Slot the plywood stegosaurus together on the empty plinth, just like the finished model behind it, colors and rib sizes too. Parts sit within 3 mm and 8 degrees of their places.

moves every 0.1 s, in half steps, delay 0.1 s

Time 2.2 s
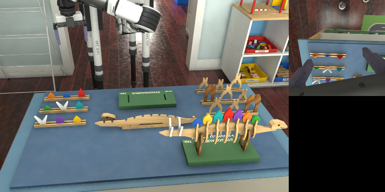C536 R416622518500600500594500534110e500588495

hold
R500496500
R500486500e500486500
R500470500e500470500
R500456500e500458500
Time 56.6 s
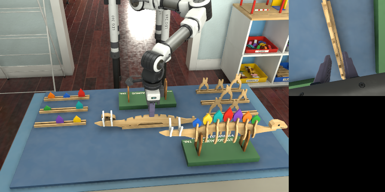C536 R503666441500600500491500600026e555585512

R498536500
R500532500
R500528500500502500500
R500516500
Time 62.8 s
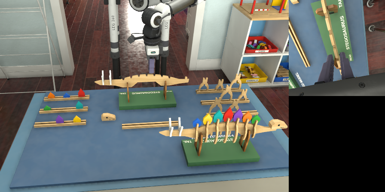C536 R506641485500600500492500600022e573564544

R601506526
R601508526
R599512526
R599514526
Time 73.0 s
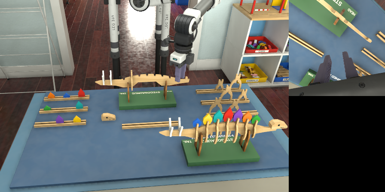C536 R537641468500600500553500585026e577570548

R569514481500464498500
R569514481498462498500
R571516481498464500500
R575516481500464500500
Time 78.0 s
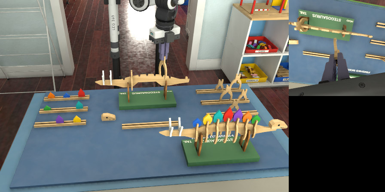C536 R512620477500600500592500539005e572561544

R411496526500536502500e476492459
R423510523500534502500
R441526520502528500500
R465550513502516500500
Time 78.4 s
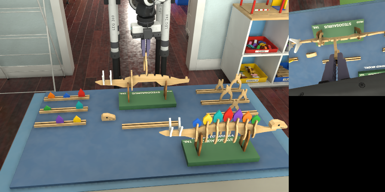C536 R495621482500600499599500514005e567561535

R486566505500508500500
R498564502
R502550500
R500528500
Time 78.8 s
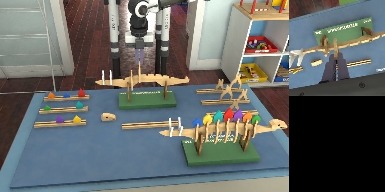C536 R492633483500600500600500508005e568566532

hold
hold
hold
R500508500
R500516502
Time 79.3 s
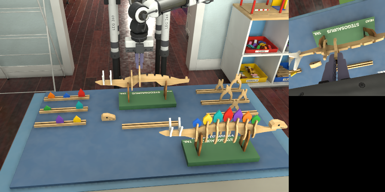C536 R492636483500600500600500509005e568567532

R500520502
R500520500
R500520500
R500520500
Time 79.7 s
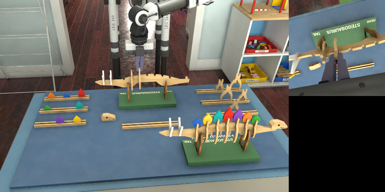C536 R492640483500600500600500509005e568569531

R500518500
R500514500
R500510500
hold
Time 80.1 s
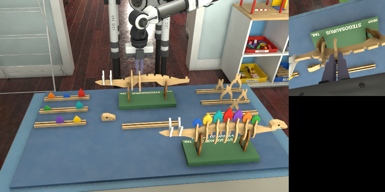C536 R492643483500600500600500509005e568570530

hold
hold
R500502500500500500510
hold
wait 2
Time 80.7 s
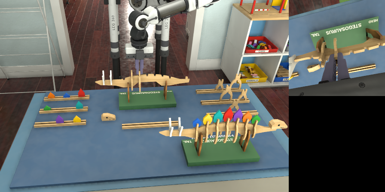C536 R492643483500600500600500509012e568570531

R500496500
R500478500
R504462500
R516460503500494500500
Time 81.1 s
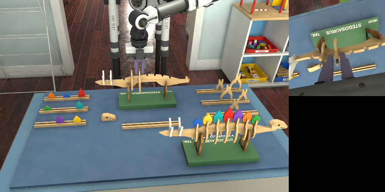C536 R492640483500600500600500509015e568568531

R534468505500486500511
R564482511500476502500
R587496516500470500500
R599506520500466500500
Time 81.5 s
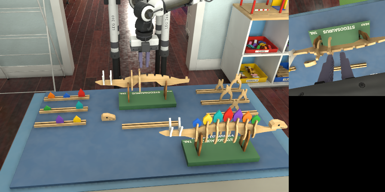C536 R499635484500600499598500518015e571566539

R601512520500464500500
R599518520500464500500
R595518518500464500500
R591518518502462500500
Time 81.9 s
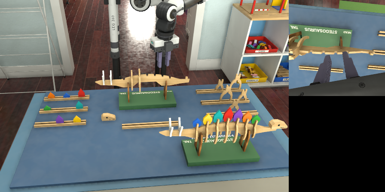C536 R523637489500600499589501545026e580568562

R589516518502462500500
R589518518500464498500
R589516518500464498500
R587516516500462500500
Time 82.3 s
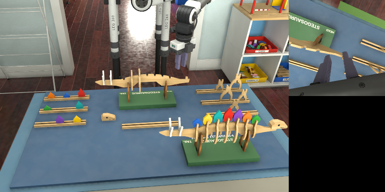C536 R542641493500600500573500568026e582570575

R587516516500462500500
R587518518500464498500
R587518518500464498500
R589516518500462500500
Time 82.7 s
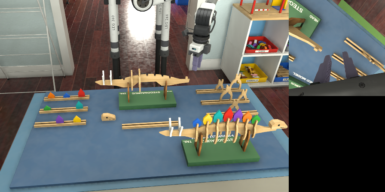C536 R560644496500600500552500585026e582572584

R591516518500462500500
R591518518500464498500
R593518518500464498500
R597518518500462500500
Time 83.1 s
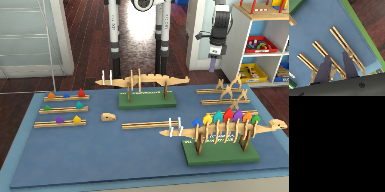C536 R580648500500600500527500596026e582574590

R599520518500464500500
R599520520500466498500
R593520520500470498500
R572514513500476500500
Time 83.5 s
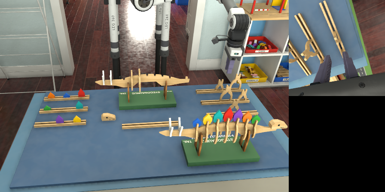C536 R601652504500600500501500600026e582577591

R548510508500484500500
R524506505
hold
R502500500
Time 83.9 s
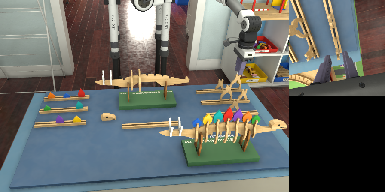C536 R610654505499600500491500600026e583579591

hold
R500502500
R500514500
R502526500
R502530500
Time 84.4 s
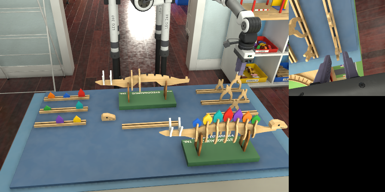C536 R610657505500600500492500600026e583580590

R500528500
R500518500
hold
hold
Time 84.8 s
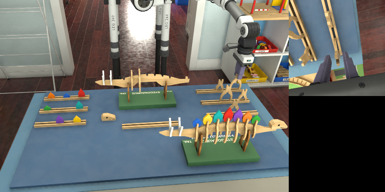C536 R610661505500600500492500600026e583582590

R498500500500500500474
hold
hold
hold
hold
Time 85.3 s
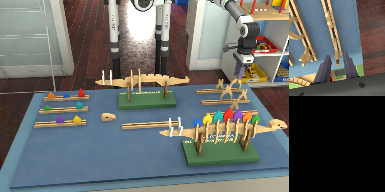C536 R610661505500600500491500600015e583582590

hold
R500496500
R500476500
R498454500500504500500
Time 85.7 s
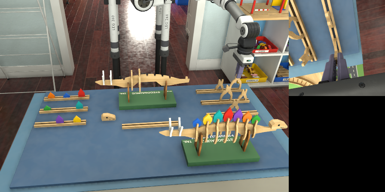C536 R610660505500600500491500600005e583581590

R490428498500516500500
R478410495500526500500
R454408490500532500500
R433420485500534500500
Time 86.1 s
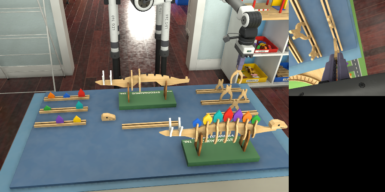C536 R606644505500600499505501600005e582572592

R417440482500536500500
R409456480500538502500
R403470480500538502500
R403476480500538502500
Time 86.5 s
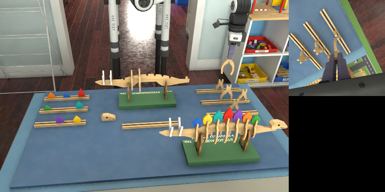C536 R588632501500600499532501595005e580566591

R403480480500538500500
R405480480500538500500
R407480482500538500500
R407480482502538502500
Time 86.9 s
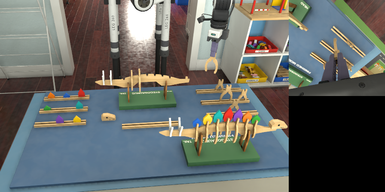C536 R568627497501600499557500582005e580564587

R407480480502538502500
R407480480500538500500
R407482480500536500500e496484454
R405482480500536500500e494486446
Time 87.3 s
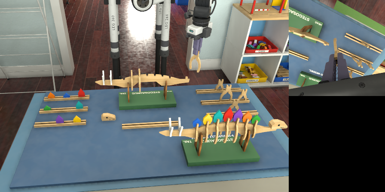C536 R548623493501600500577500564005e579561577

R403482480500538502500e493488440
R401484480500538502500e495508430
R397486480500538500500e496526416
R395490478500538500500
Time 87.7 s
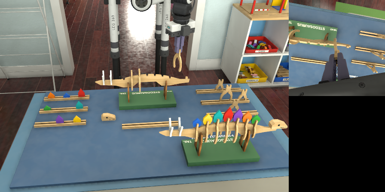C536 R527620489500600500592500540005e578562562

R395496478500536500500
R399502480500532500500
R417516484500526502500
R442530488500520502500
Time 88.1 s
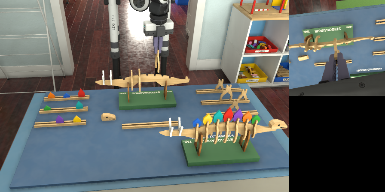C536 R506619485501600500599499516005e573562544

R472550495
R490562500500504500500
R498560500
R500548500
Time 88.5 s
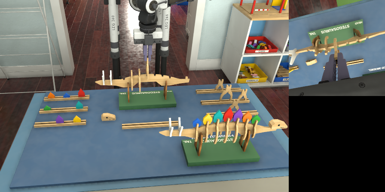C536 R500630484500600500600500509005e572568539

R500526500
R502508502
hold
hold
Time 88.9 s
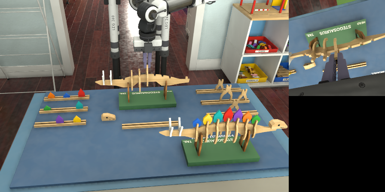C536 R500635484500600500600500509005e572569539

R500508500
R500516500
R500520502
R500520502
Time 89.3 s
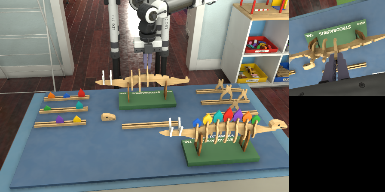C536 R500637484500600500600500509005e572571538

R500520500
R500520500
R500518500
R500516500
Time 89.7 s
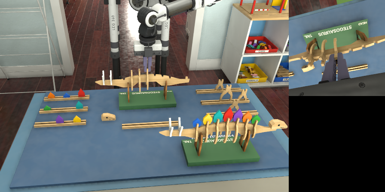C536 R500641484500600500600500509005e573572538

hold
R500506500
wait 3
R500500500500500500510
hold
hold
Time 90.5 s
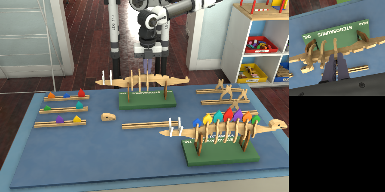C536 R500642484500600500600500509005e573573538

hold
hold
hold
R500498500
R500482500
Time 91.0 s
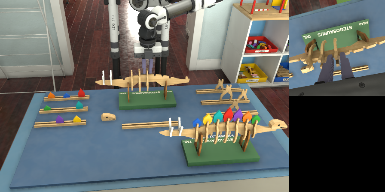C536 R500642484500600500600500509015e573573538

R504464500
R518462501500492500500
R538472500500484500511
R562486497500472500500
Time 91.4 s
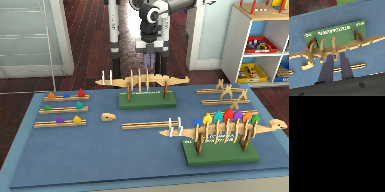C536 R504635484500600500599500514015e574569542

R580496497500464500500
R588504498500462500500
R586508498500462500500
R582510497500462500500
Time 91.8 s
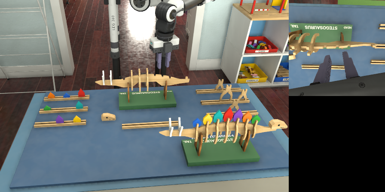C536 R522635483500600500592500540026e578570554

R578510497500460500500
R576510497500460500500
R574512499500462500500
R574514499500462498500
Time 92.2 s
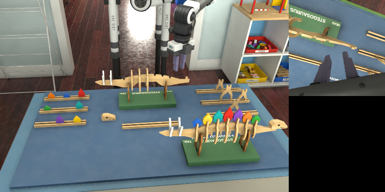C536 R538638483499600500576501565026e581571563

R574514499500460498500
R574512497500460500500
R574512497500462500500
R572514499500462500500
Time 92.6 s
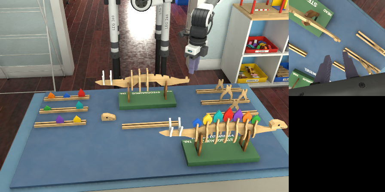C536 R554640482500600500555500584026e582572568

R572516499500462498500
R574516499500460498500
R576516497500460500500
R580518497500462500500
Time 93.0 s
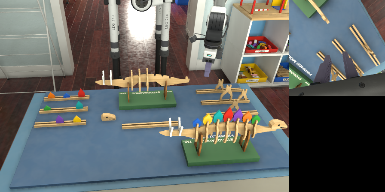C536 R569644482500600500528500596026e582574571

R582522497500462498500
R582528497500462498500
R580532499500464500500
R562532499500470500500
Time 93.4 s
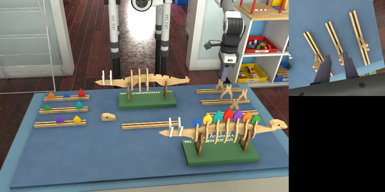C536 R587649481499600500501500600026e583577571

R540530500500480498500
R518520499500490498500
hold
hold
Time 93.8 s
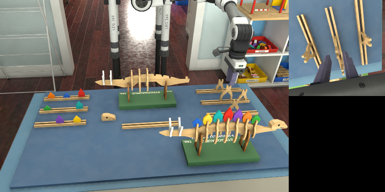C536 R592653481500600500491500600026e583580570

hold
hold
R500514500498500500500
R500530502
R500536502
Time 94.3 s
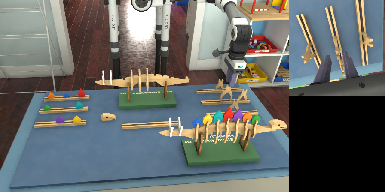C536 R592656481500600500491500600026e584581570

R498530500
R498518500
hold
hold
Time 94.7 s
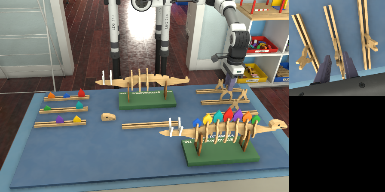C536 R592660481500600499491501600026e584583570

R500500500500500500474
hold
hold
hold
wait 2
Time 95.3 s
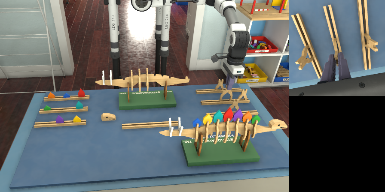C536 R592660481500600499491501600006e584583570

R500496500
R500476500500502500500
R498452500500508500500
R490428500500520500500
